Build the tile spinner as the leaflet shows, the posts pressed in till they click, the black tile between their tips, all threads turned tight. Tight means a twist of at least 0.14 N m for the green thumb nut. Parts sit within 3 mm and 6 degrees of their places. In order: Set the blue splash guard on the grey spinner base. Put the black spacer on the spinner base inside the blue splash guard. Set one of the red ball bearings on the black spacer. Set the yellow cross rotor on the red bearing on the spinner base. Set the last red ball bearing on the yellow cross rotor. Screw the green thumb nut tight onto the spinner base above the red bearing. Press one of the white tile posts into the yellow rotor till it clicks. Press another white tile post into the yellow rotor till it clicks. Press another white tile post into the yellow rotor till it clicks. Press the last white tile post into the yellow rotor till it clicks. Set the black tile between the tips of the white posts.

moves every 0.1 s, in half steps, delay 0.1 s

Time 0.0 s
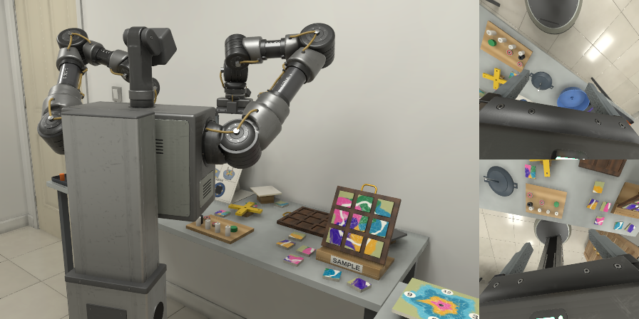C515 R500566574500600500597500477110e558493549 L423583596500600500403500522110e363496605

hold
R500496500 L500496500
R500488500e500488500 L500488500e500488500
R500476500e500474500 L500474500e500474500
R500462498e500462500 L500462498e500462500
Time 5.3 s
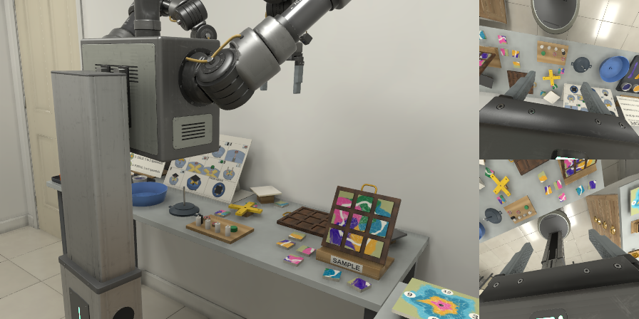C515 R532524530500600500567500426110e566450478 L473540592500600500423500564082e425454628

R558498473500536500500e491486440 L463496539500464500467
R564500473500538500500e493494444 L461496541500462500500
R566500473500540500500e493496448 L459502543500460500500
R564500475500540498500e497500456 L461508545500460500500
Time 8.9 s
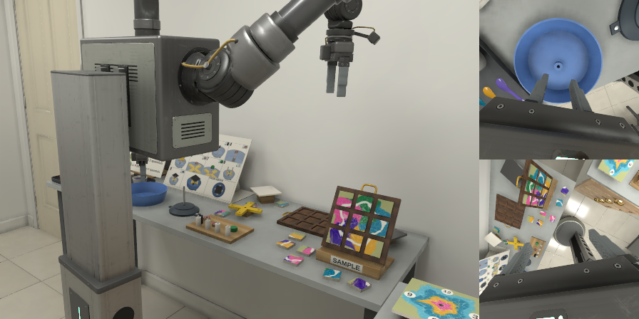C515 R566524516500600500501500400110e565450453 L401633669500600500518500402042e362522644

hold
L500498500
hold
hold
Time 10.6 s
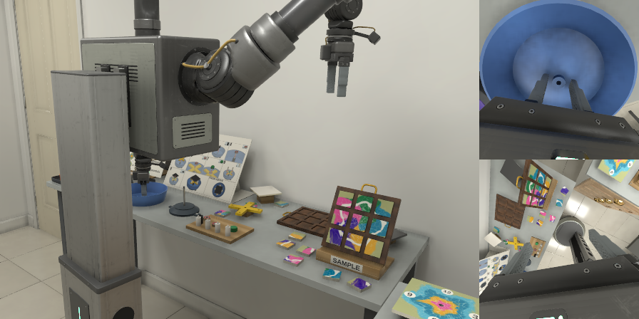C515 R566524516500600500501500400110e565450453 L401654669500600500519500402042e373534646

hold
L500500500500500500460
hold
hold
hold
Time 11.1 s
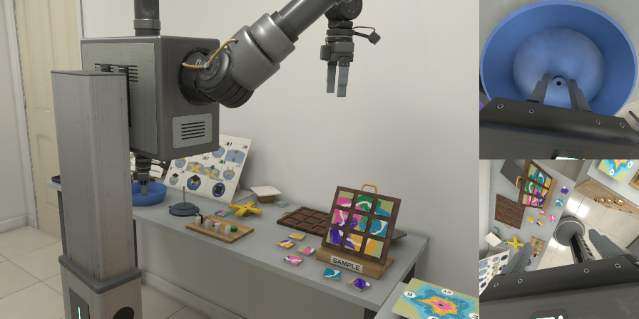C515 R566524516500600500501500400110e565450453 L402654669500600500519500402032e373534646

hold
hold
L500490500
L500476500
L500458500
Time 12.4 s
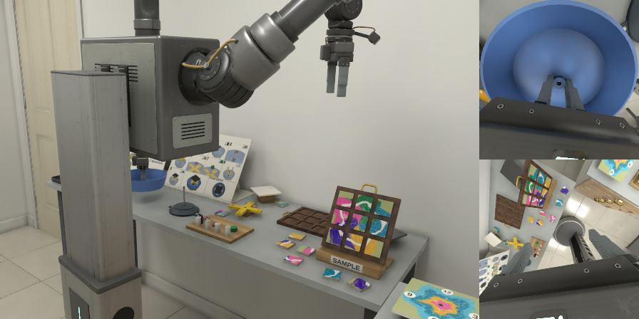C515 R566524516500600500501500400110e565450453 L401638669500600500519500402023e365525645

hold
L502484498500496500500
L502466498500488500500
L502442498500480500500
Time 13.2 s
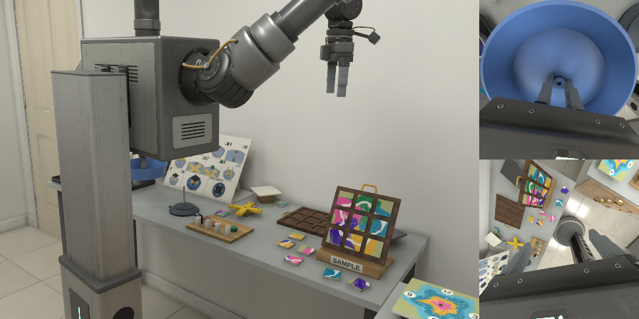C515 R566524516500600500501500400110e565450453 L402623669500600500537500407023e359519642

L502456498500484500500
L502478500
L502492500
hold
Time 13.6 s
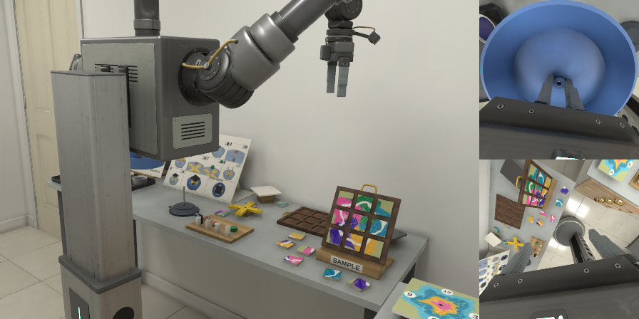C515 R566524516500600500501500400110e565450453 L402613668500600501548500412023e355516641

hold
hold
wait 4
L514502490
L530504480
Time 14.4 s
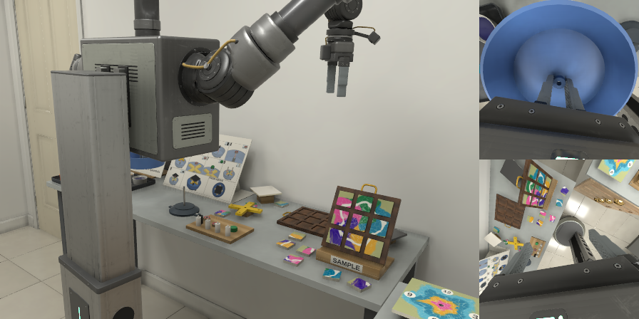C515 R566524516500600500501500400110e565450453 L402613668500600500548500412023e356516641

L551508467
L567512457e548500525
L581514447
L585514445
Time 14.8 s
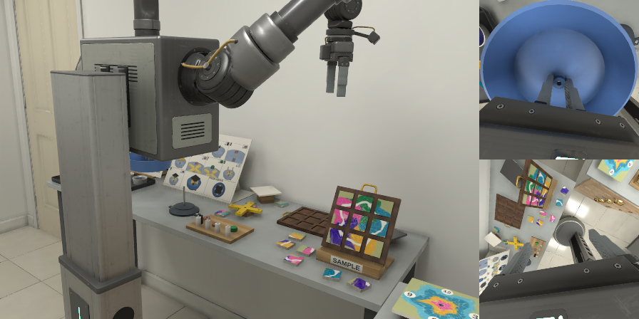C515 R566524516500600500501500400110e565450453 L412615662500600500548500412023e362516644

L587516441
L589516442
L587516443
L585516445
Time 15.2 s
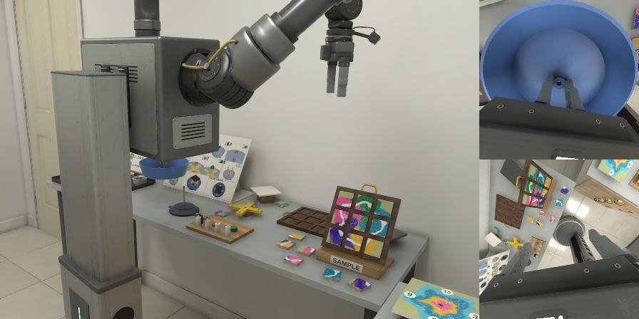C515 R566524516500600500501500400110e565450453 L430619650500600501548501412023e377519649

L577516449
L569516453e582510509
L547518467e562512503
L526522484
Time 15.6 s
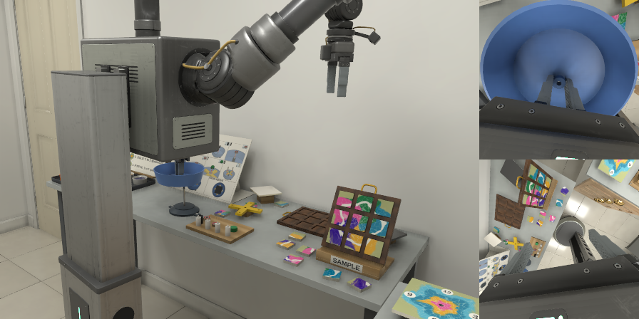C515 R566524516500600500501500400110e565450453 L446623639500600500548500412023e395523652

L508524494
L500520500
L498514502
L500512500
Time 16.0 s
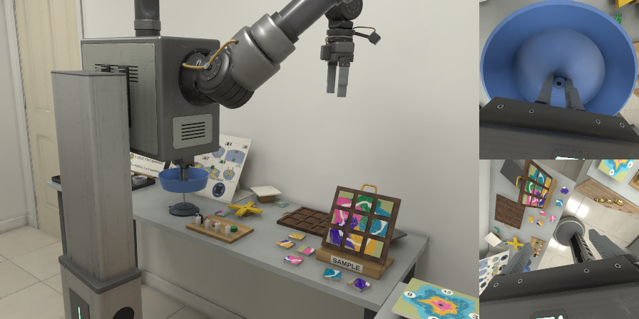C515 R566524516500600500501500400110e565450453 L450627637500600500548500412023e400526652

L500510498
L500506500
L500504500
L500504500
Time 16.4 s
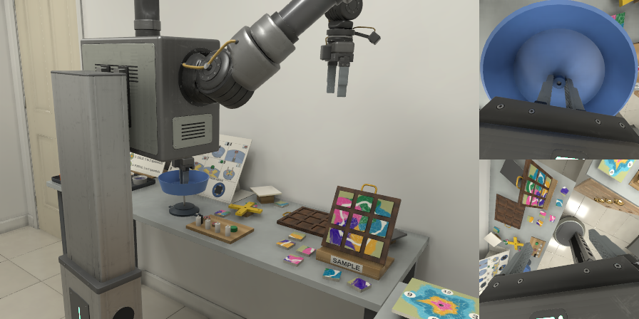C515 R566524516500600500501500400110e565450453 L450630637500600500548500412023e400527652

hold
L498504500
hold
hold
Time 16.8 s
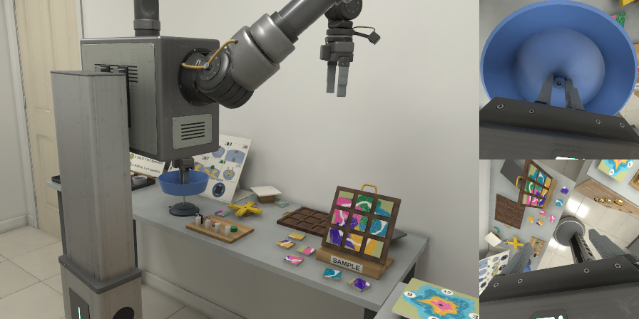C515 R566524516500600500501500400110e565450453 L450630637500600500548500412023e400528652

hold
L498500500
L498496498
hold
L500498500
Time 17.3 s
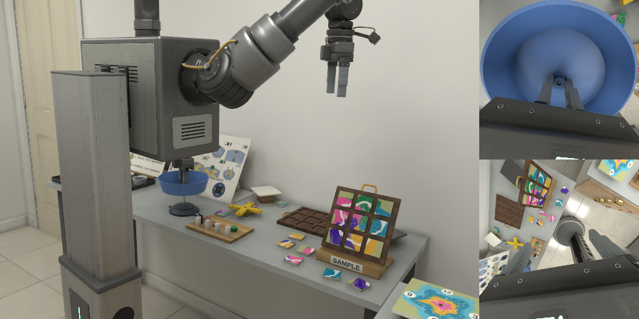C515 R566524516500600500501500400110e565450453 L449630637500600500548500412023e400528652

L500502500
hold
L500502498
L500504500
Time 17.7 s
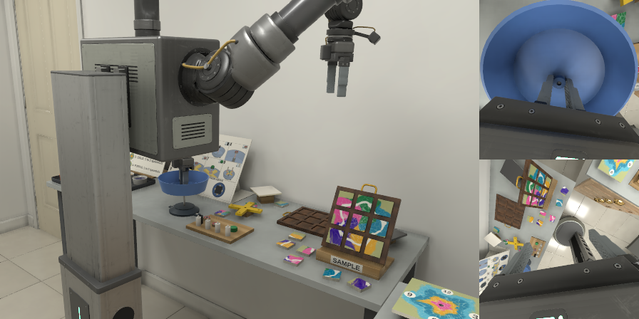C515 R566524516500600500501500400110e565450453 L449630637500600500548500412024e400528652

hold
hold
hold
L500512498
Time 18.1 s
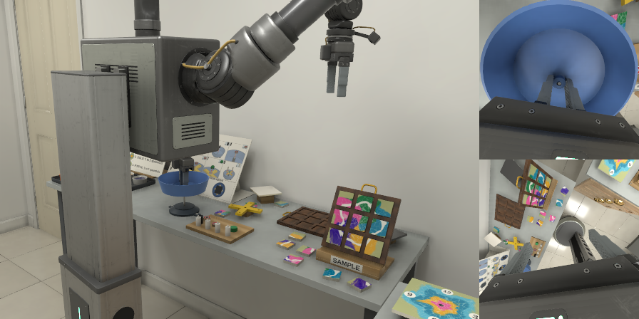C515 R566524516500600500501500400110e565450453 L449631637500600500548500412023e400528652

L500526500
L500542500
L500552502
L498556500
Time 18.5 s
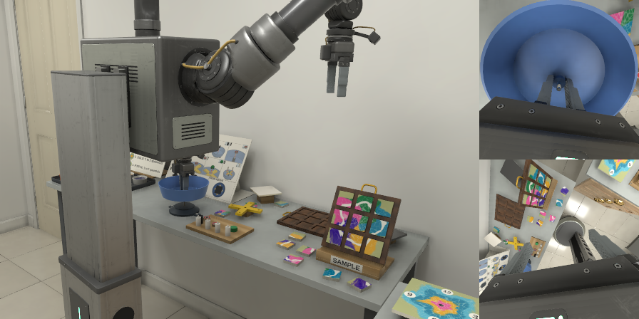C515 R566524516500600500501500400110e565450453 L449637637500600500548500412023e401531651

L500552500
L500540500
L500528500
hold
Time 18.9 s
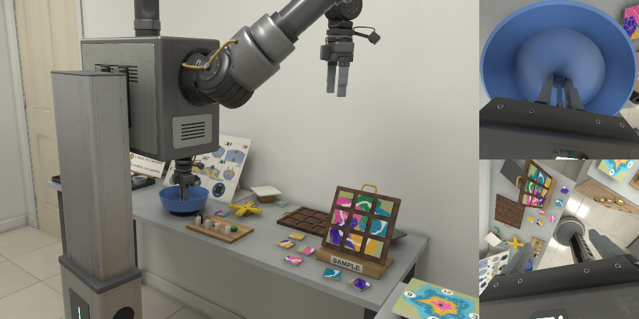C515 R566524516500600500501500400110e565450453 L449647637500600500548500412023e403538650

L500502500
hold
hold
L500502500500500500515
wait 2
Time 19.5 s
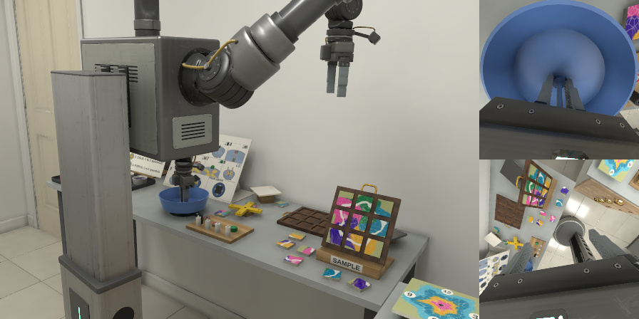C515 R566524516500600500501500400110e565450453 L449648637500600500548500412024e403539649

hold
L500492500
L500474498
L500450500e494462510
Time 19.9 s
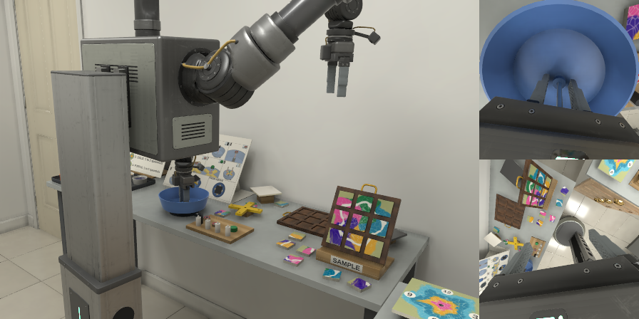C515 R566524516500600500501500400110e565450453 L449648637500600500548500412039e403539649

L500424500
L500410498500498500500
L502408494500496500500
L506426486500490502500
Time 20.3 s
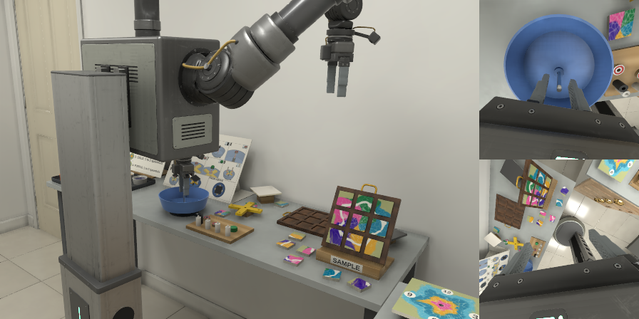C515 R566524516500600500501500400110e565450453 L450634637501600500548500412039e401530651

L515454470498480502500
L523480456498472502500
L529494448500466500500
L531504445500464500500
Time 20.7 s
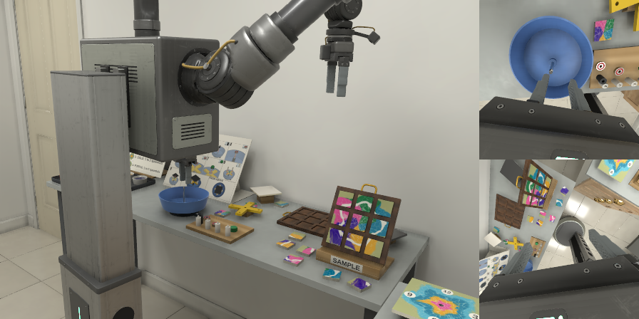C515 R566524516500600500501500400110e565450453 L452623631500600500559500420039e403525652

L529512442500462500500
L529518442500462500500
L529524442500464500500e562526487
L531530443500464500500e562528485
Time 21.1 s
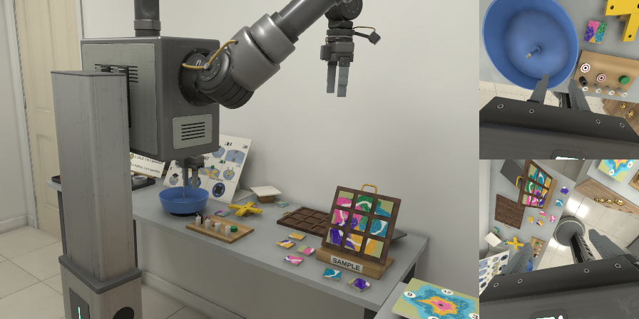C515 R566524516500600500501500400110e565450453 L458625619500600500579500438039e414529651

L531536443500462500500
L529538444500462500500
L527540446500464500500
L521536456500470500500
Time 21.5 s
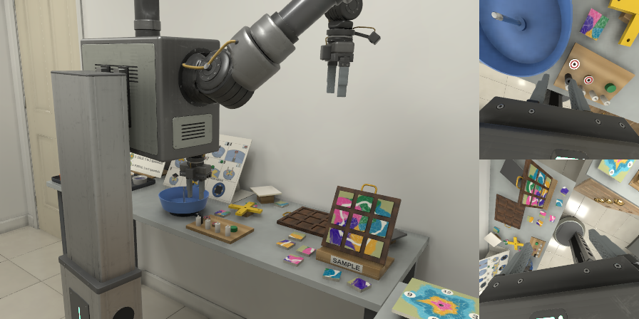C515 R566524516500600500501500400110e565450453 L465632607500600501592500461039e427537647

L515526468500478500500
L510514480500488498500
hold
hold
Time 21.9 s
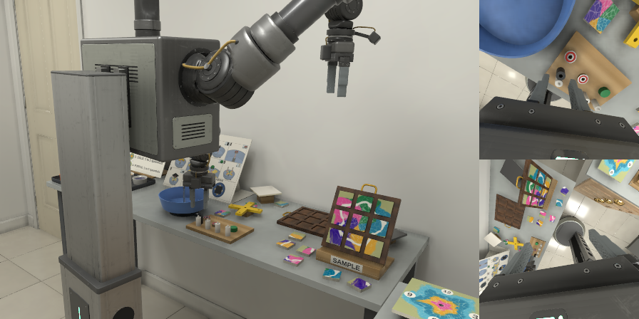C515 R566524516500600500501500400110e565450453 L468638600500600501597500477039e433543642

L500500500
hold
L500500500
hold
hold
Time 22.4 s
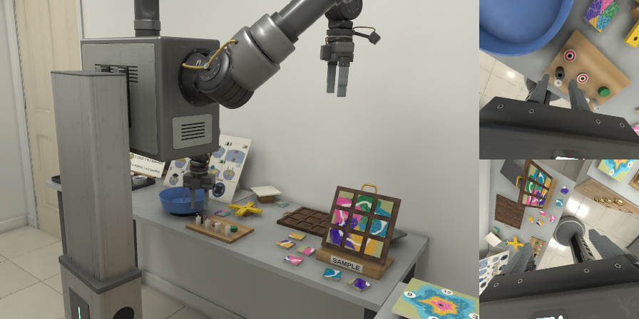C515 R566524516500600500501500400110e565450453 L469638600500600500597500477039e433544642

L502514500
L504532500
L502546498
L502548500
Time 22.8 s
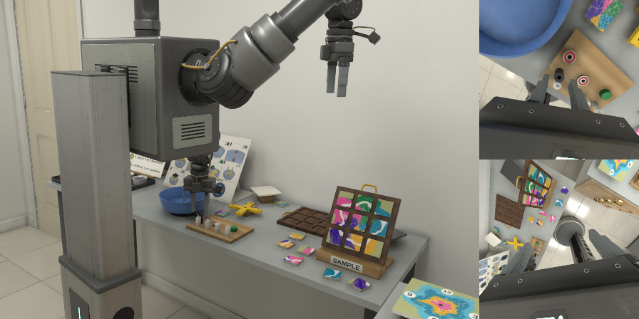C515 R566524516500600500501500400110e565450453 L469642600500600500597500477039e433546642

L500538500
L500526500
L500512498500498500500
L500504500
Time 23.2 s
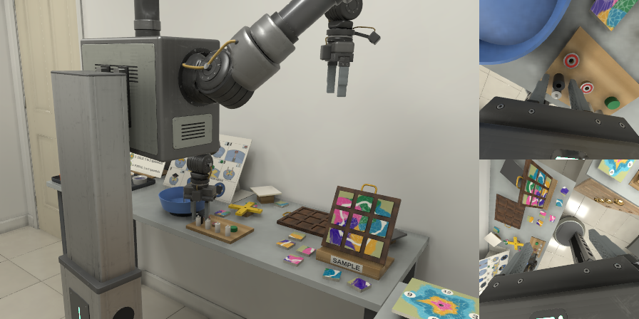C515 R566524516500600500501500400110e565450453 L469650600500600500597500477039e433551640

L500500500500500500500
hold
hold
L500498500500500500462
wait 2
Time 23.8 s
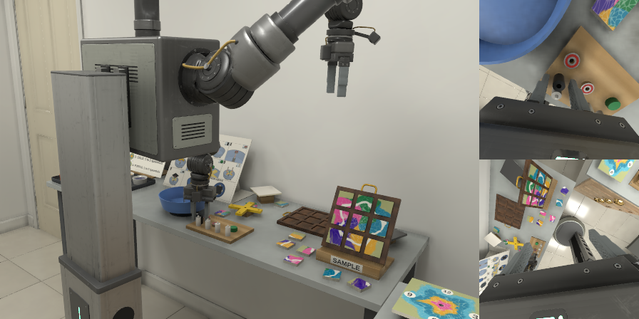C515 R566524516500600500501500400110e565450453 L469650599500600500598500478039e433552639

L500500500
hold
hold
L498494500
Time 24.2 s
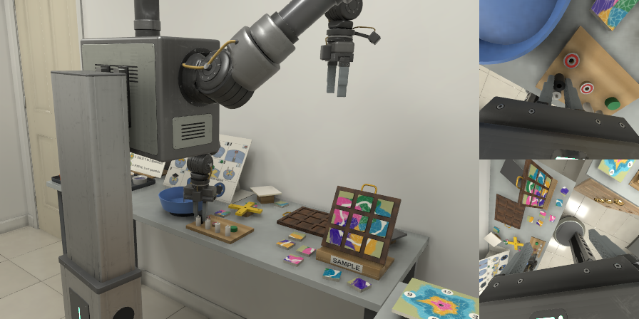C515 R566524516500600500501500400110e565450453 L469649599500600500598500478020e433551639

L498482500
L500466500
L500452500e510464512
L500448500
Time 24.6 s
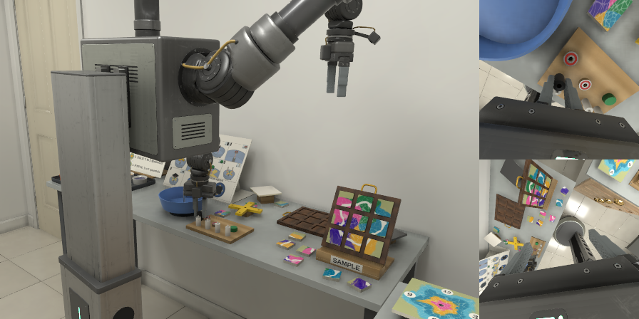C515 R566524516500600500501500400110e565450453 L469645600500600500598500478020e433549640

L500456500
L500472500
L500488500
hold
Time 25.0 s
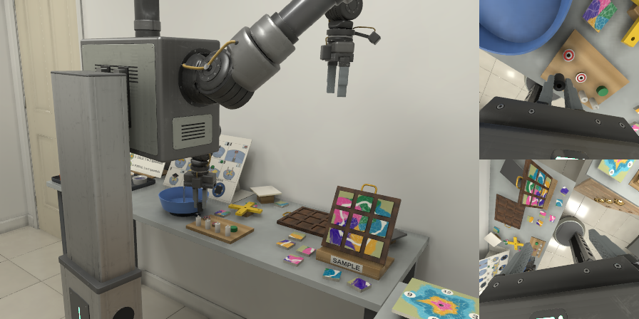C515 R566524516500600500501500400110e565450453 L469637600500600500598500478020e434543642

L500500500
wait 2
L494488510
L488474522
L479454538
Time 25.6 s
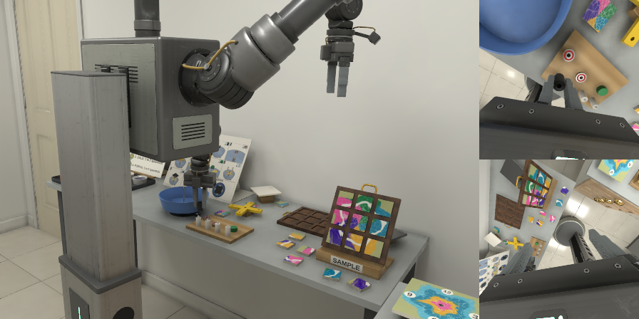C515 R566524516500600500501500400110e565450453 L469636600500600500598500478020e434542643

L471442550
L465436563e445420533
L461436569e438414529
L459440577
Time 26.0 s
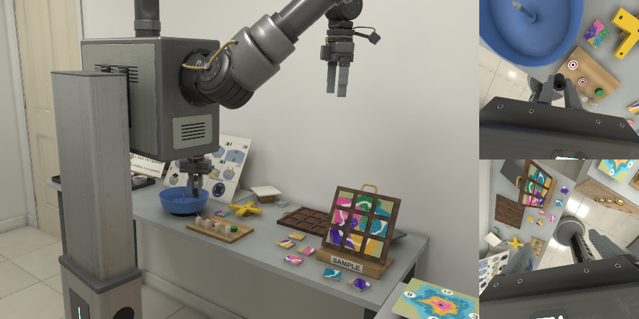C515 R566524516500600500501500400110e565450453 L463625610500600500598500478020e424531649

L455452581
L455470585
L457484581
L465496563
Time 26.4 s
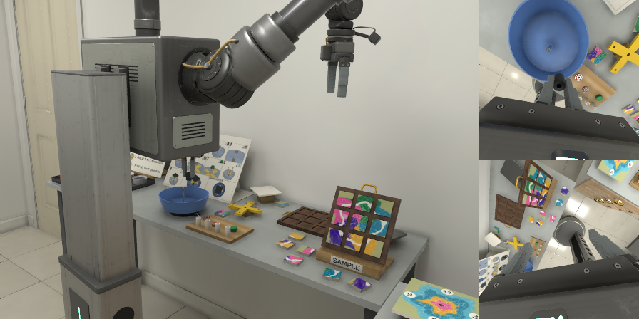C515 R566524516500600500501500400110e565450453 L455615627500600500597500478020e406519653

L477500544
L488502522
hold
hold
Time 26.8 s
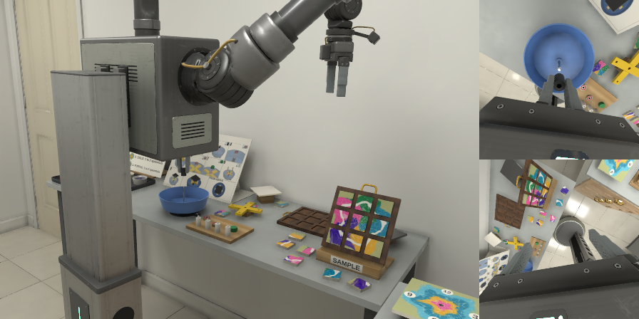C515 R566524516500600500501500400110e565450453 L449614637500600500598500478020e397518653

hold
L500500500
hold
hold
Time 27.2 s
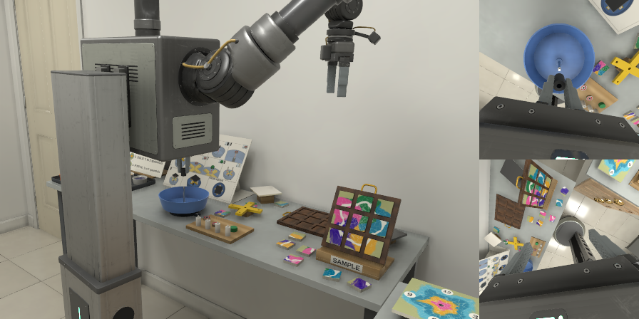C515 R566524516500600500501500400110e565450453 L449614637500600500598500478020e397518653

hold
hold
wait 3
L500510500
L500522500
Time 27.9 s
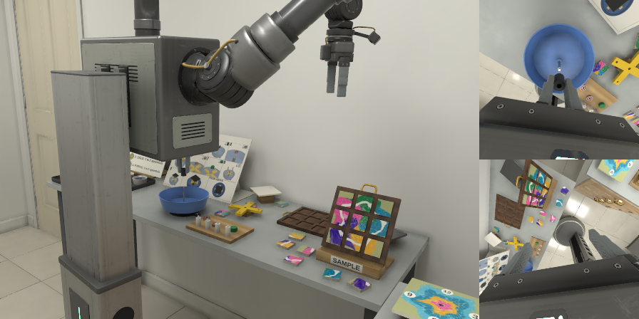C515 R566524516500600500501500400110e565450453 L449614637500600500598500478020e397518653

L500532500
L500538500
L500534500e510518498
L500528500e508508500
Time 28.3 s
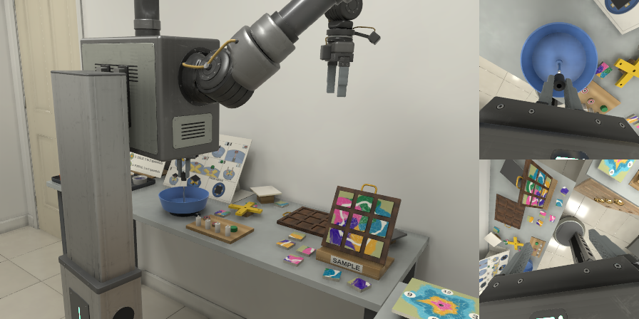C515 R566524516500600500501500400110e565450453 L449620637500600500598500478020e398522652

L500520500e506506500
L500518498e504514498
L500516498
L500514500
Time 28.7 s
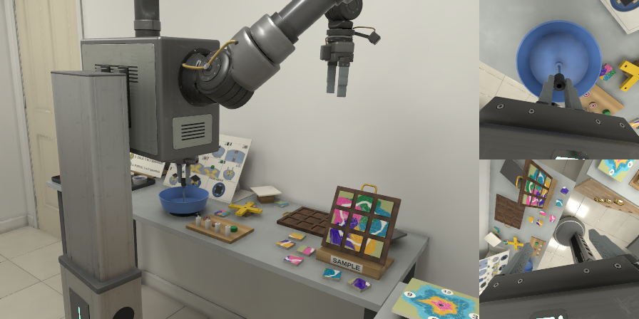C515 R566524516500600500501500400110e565450453 L449625637500600500598500478020e400524652

L500510500
L500508500
L500506500
L500504500
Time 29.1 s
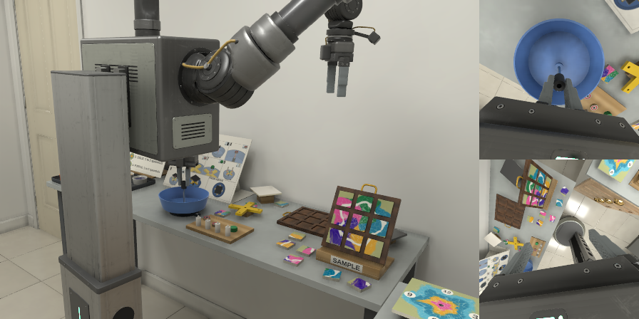C515 R566524516500600500501500400110e565450453 L449628637500600500598500478020e400526652

L500504500
L500504500
hold
hold
